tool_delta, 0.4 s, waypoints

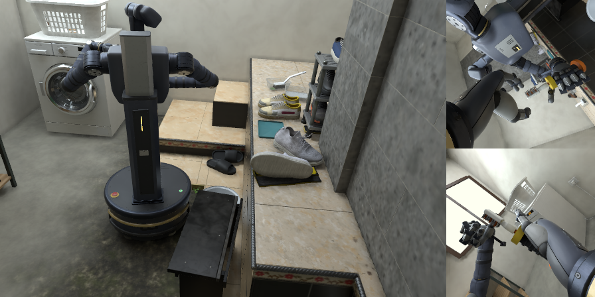R -543 709 2040, -98 -12 -15, -14 -12 98, 0, tips 66 96 78, 21 47 90, 5 41 84, -11 40 80, -29 46 72. L -568 608 2049, 95 2 32, -32 2 95, 50, tips 15 -14 124, 23 -79 125, 6 -79 125, -10 -40 66, -22 -39 60. Base. Camera 1564, 3 53 85, 100 -6 0

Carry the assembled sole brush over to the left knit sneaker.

R500500500500500500500t498499503i500498496m500499493r500499495l500501499 L500500500500500500499t500499500i500500500m500500500r500500500l500500500 B505500506
